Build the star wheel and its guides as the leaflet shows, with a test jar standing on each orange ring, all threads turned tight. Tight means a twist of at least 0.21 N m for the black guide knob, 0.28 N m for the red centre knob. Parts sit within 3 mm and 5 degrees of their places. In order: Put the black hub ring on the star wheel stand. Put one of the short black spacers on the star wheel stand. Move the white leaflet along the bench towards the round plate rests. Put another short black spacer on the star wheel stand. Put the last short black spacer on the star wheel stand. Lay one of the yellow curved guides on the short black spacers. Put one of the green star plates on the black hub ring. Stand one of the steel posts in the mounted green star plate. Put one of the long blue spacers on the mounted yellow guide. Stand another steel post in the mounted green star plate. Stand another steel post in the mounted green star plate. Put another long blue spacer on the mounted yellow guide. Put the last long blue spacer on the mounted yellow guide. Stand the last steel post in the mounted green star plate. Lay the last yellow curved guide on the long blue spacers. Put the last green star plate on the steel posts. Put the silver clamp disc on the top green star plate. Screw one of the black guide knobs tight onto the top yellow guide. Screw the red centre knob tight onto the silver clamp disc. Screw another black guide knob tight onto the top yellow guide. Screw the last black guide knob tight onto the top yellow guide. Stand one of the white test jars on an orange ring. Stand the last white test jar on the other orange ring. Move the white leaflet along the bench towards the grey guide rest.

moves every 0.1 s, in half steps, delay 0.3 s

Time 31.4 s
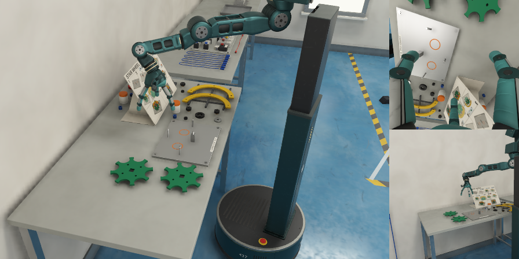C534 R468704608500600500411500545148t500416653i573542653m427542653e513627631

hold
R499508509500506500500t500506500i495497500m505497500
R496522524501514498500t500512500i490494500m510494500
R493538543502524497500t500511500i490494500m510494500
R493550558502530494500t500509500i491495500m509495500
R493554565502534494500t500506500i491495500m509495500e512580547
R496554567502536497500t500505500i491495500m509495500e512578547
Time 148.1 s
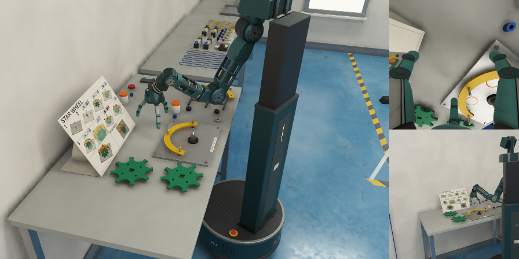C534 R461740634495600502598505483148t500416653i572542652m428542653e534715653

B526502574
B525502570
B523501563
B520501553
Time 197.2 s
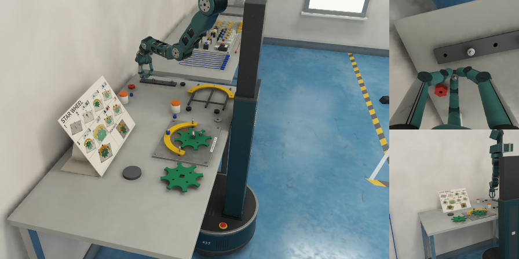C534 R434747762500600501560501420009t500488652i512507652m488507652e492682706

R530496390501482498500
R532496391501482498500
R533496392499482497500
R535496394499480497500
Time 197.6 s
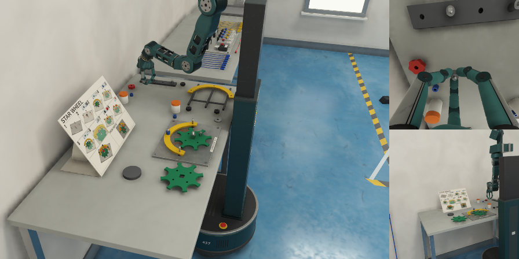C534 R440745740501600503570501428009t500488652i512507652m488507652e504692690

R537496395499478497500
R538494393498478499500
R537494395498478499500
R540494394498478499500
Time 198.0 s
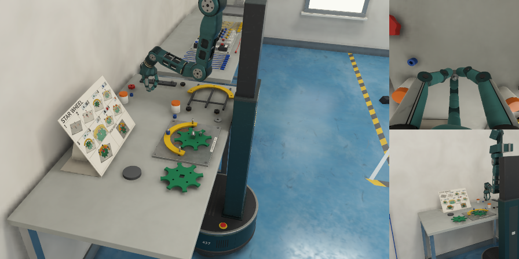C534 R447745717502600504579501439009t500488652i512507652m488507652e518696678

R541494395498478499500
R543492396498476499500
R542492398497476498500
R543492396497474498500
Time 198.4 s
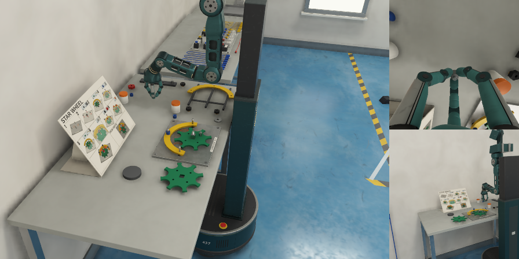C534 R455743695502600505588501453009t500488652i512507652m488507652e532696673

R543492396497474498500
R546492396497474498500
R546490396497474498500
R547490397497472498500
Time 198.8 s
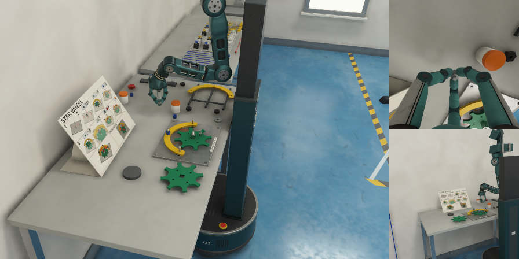C534 R465741673502600505595500469009t500488652i512507652m488507652e543695676

R549492398494472498500
R551492399494474498500
R552492397496474499500
R552492397496474499500
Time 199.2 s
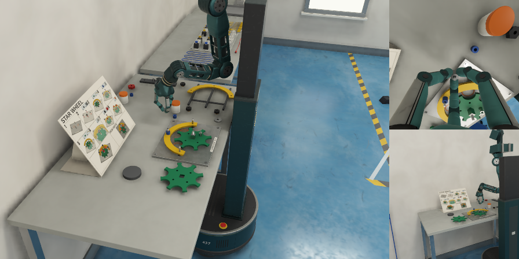C534 R475739652502600504599499489009t500488652i512507652m488507652e544694684

R555494400496474499500
R558496399497474501500
R558502399497474501500
R555514407497476501500
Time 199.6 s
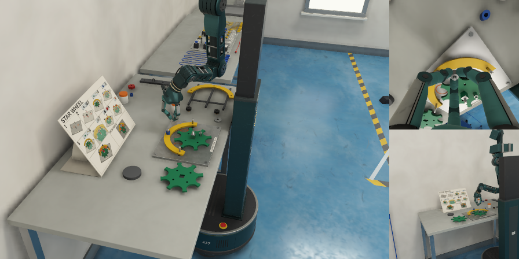C534 R486737631501600502600499508009t500488652i512507652m488507652e537695687

R548530421497480501500
R529542452497488501500
R511546483
R501532498
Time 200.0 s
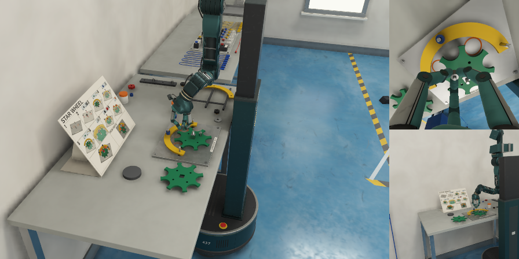C534 R498739612499600501597501526009t500488652i512507652m488507652e529696679

hold
hold
hold
hold
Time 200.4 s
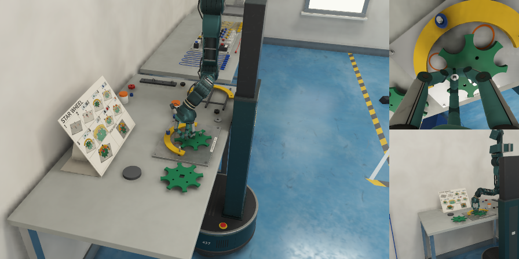C534 R500747607499600500596501529009t500488652i512507652m488507652e528696677

hold
R500508500
R498514499
R498514499501500498500
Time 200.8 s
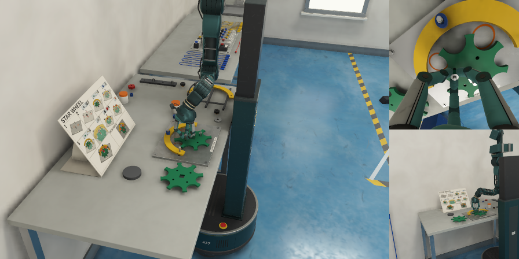C534 R500747607499600500596501529009t500488652i512507652m488507652e528696677

R500510500
R500508500
R500508500
hold
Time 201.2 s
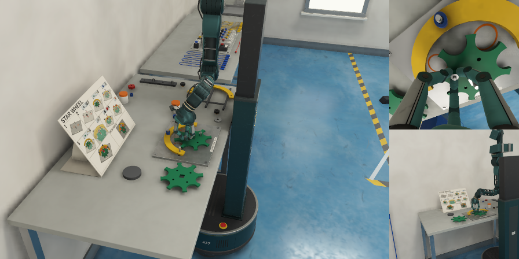C534 R500749607500600500596500529009t500488652i512507652m488507652e528696677

hold
hold
Rt500509496i488493494m511493494
Rt500499500i499500500m501500500
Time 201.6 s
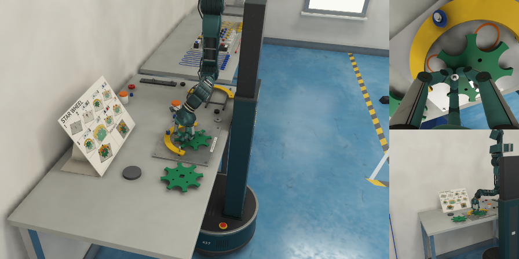C534 R500750607500600500596500529009t500488652i512507652m488507652e528696677

Ri501500500m499500500
Rt500499500i501501500m499501500
Rt500499499i502501499m499501499
Rt500498499i502501499m498501499
Rt500490499i507504499m493504499
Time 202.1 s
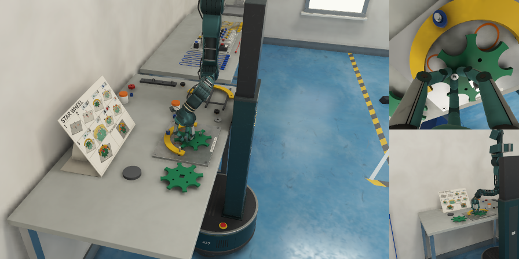C534 R500750607500600500596500529013t500486653i513508653m487508653e528696677

Rt500486500i511506500m489507500
hold
hold
hold
hold
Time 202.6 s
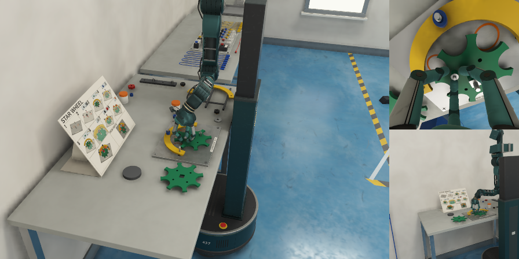C534 R500750607500600500596500529028t500477652i519511652m481511652e528696677

hold
hold
R500486500
R500460500
R479448503500506500500
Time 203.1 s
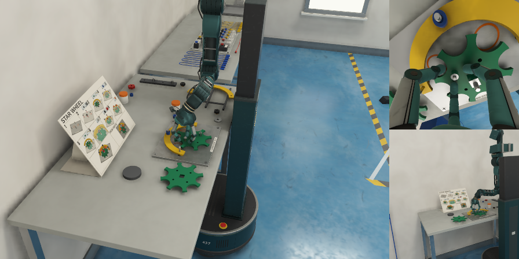C534 R500750607500600500596500529041t500471652i525515652m475515652e528696677

R441452509502520501500
R410466517503530502500
R395480524505534503500
R392496531506534502500
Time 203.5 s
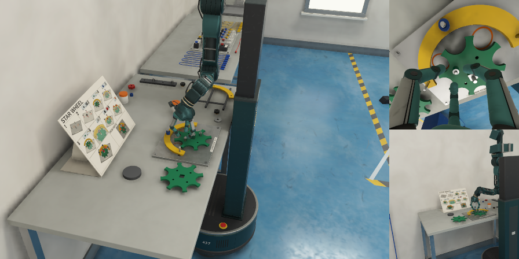C534 R497743608500600500597500526042t500471652i525515652m474515652e528696676

R395506538504534501500
R398516548503536499500
R405526556503536499500
R414530568503536499500
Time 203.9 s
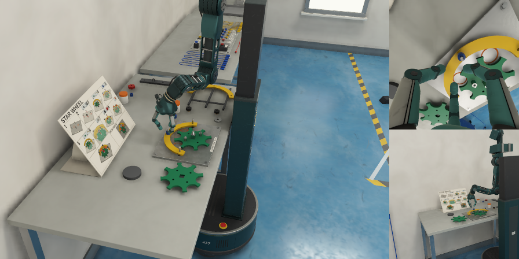C534 R476739613500600503600500502042t500471652i525515652m474515652e525696669

R423528576501538498500
R435520586501538498500
R448510595501538498500
R463498603501538498500
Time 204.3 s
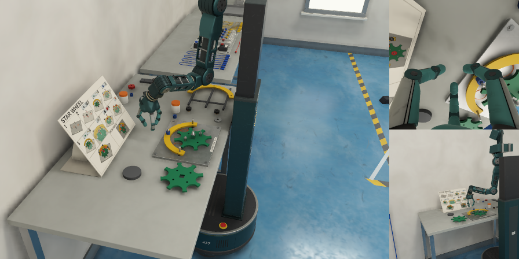C534 R457744626503600505597499476042t500471652i525515652m474515652e519696665

R477486607501536498500
R487480609501534498500
R492478610501534498500
R489480610501534498500
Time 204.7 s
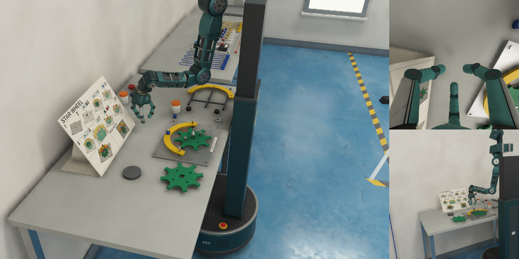C534 R446745646506600503586496450042t500471652i525515652m474515652e516695666

R486486611501534498500
R482494610504536498500
R477502607507538497500
R472510606509538497500
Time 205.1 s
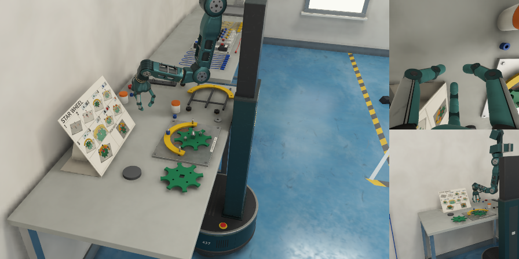C534 R444741669508600501571495430042t500471652i525515652m474515652e516696670

R469516607508536498500
R472516606507534500500
R477514610506532499500
R484512610504530501500
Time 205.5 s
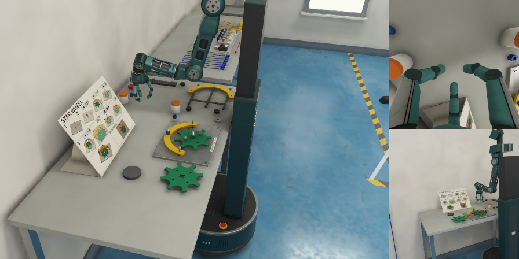C534 R439742692511599502550496413042t500471652i525515652m474515652e509694674

R490508611503528502500
R498504611504528505500
R502498612503526507500
R510492610501524506500
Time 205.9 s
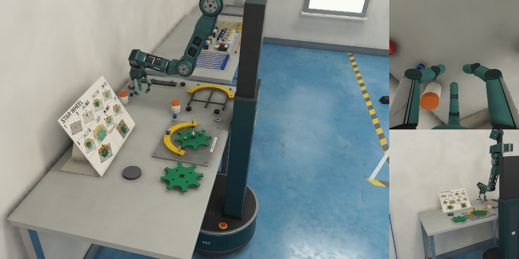C534 R435745715511599502528499404042t500471652i525515652m474515652e499691680

R518488610501524506500
R523486609503524507500
R527484607502524508500
R529484604502524508500
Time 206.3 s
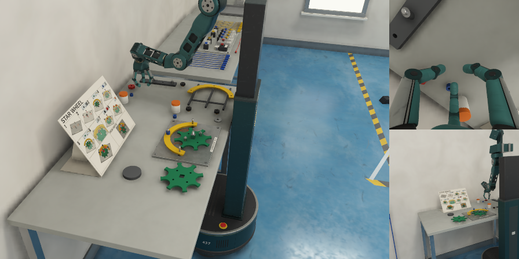C534 R436744739508600500510500400042t500471652i525515652m474515652e493687690

R532488600500522507500
R529502582501518506500
R521518555502512504500
R511522527
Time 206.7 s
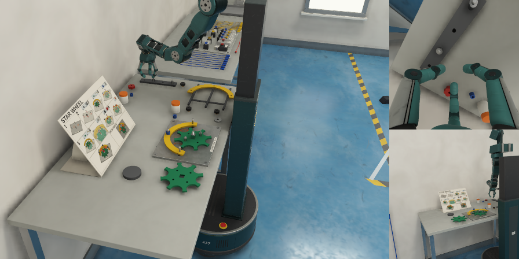C534 R442741761503600500492500400042t500471652i525515652m474515652e491683701

R503510507502502501500
R500502500
hold
hold
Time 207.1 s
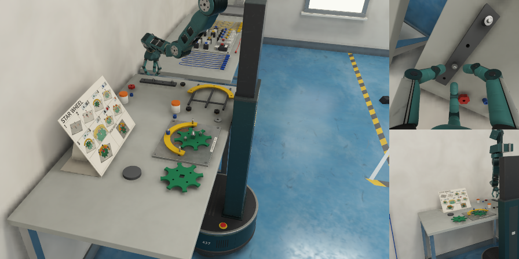C534 R446744772500600500485500401042t500471652i525515652m474515652e491680709

R501516498t500504500i496498500m504498500
R502534497
R501538498t500504500i496498500m504498500
R500532500t500504500i496497500m504498500
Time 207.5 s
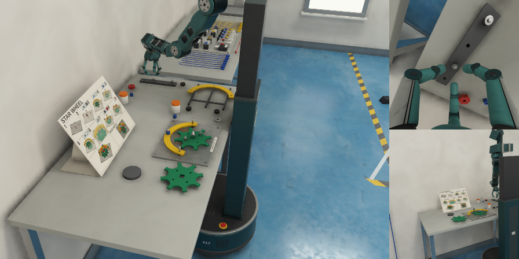C534 R446744771500600500484500401041t500471652i525515652m475515652e491680709

R500528500t500504500i496498500m504498500
R500526500t500504500i496498500m504498500
R500516500t500504500i496497500m504498500
Rt500504500i496497500m504498500
